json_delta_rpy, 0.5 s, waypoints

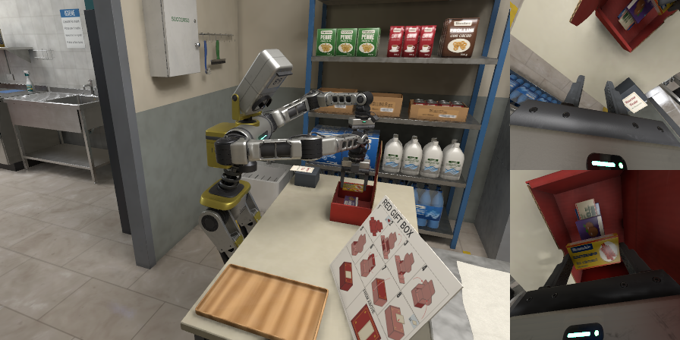R 492 93 120, 1 -1 -100, 100 0 1, 83. L 487 313 251, 0 -1 -100, -87 -50 0, 38. Base. Camera 543 -1261 700, -32 87 -36, 94 35 0

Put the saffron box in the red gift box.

{"right": {"position": {"x": 1.3, "y": -1.1, "z": -33.8}, "grip": 0.66}, "left": {"position": {"x": 0.2, "y": 0.0, "z": 0.1}}}
